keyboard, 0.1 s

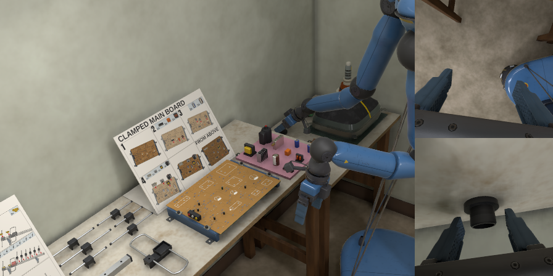R 224 1143 1940, -52 71 48, -67 0 -74, 63. L 194 948 1083, -20 98 -1, 63 14 76, 94. Base. Camera 1174, -6 51 86, 99 12 0

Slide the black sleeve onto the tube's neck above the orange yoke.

R> x34
